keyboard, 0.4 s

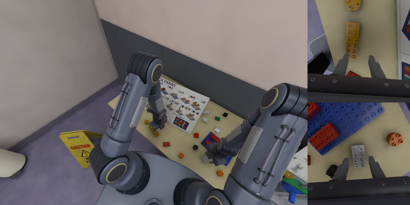R 339 779 155, 0 100 0, 22 0 -98, 46. L 31 768 336, 2 100 -2, 79 0 61, 46. Base. Camera 828, 0 81 59, 100 0 0

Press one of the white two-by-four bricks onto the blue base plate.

R> s1 L> a29 f10 w8 i1 j1
